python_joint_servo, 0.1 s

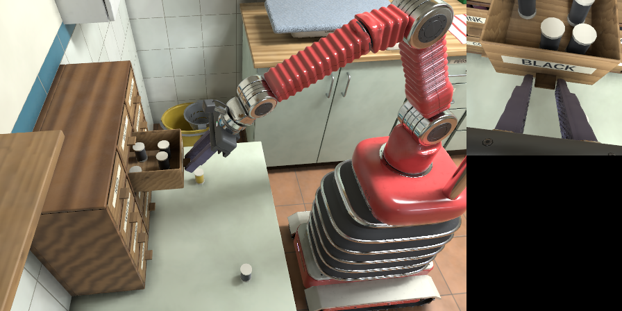R joints -11 22 93 -15 26 23, 751 111 228, 64 1 -77, 0 -100 -1, 32. Camera 692 763 963, -6 -67 -74, -100 10 -1
arm.servo_j([-0.194, 0.381, 1.631, -0.269, 0.457, 0.400])
arm.gripper.move(0.032)

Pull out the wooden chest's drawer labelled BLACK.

arm.servo_j([-0.194, 0.381, 1.628, -0.265, 0.463, 0.397])
arm.gripper.move(0.046)
